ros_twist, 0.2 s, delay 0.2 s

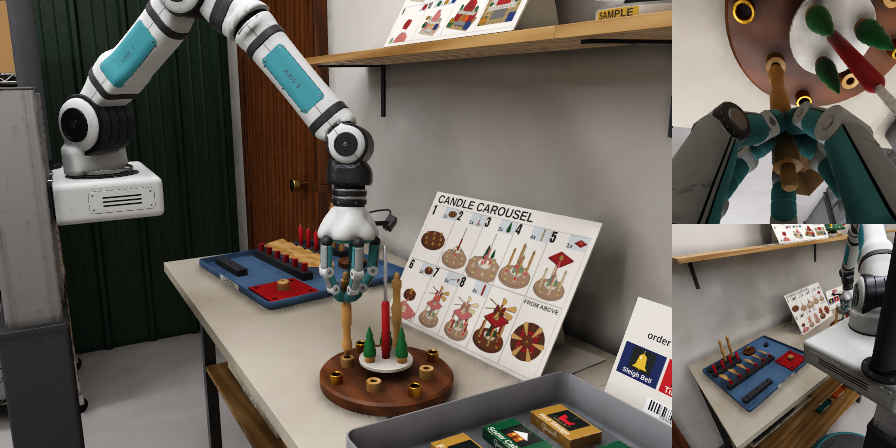R 409 -447 158, -10 -12 -99, -63 -76 16, 8, tips 0 -11 146, 10 -3 147, 7 10 147, -8 10 147, -12 -4 146. Base. Camera -14 -1367 506, 39 89 -22, 91 -41 -2

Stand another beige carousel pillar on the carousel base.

twist: {linear: {x: 0.001, y: 0.001, z: -0.041}, angular: {x: 0.00, y: 0.00, z: 0.00}}
gripper: {position: 0.006}
thumb: {thumb_x: -0.005, thumb_y: 0.000, thumb_z: 0.000}
index: {index_x: 0.000, index_y: 0.000, index_z: 0.000}
middle: {middle_x: 0.000, middle_y: 0.000, middle_z: 0.000}
ring: {ring_x: 0.000, ring_y: 0.000, ring_z: 0.000}
little: {little_x: 0.000, little_y: 0.000, little_z: 0.000}
cmd_vel: {linear: {x: 0.000, y: 0.000}, angular: {z: 0.00}}
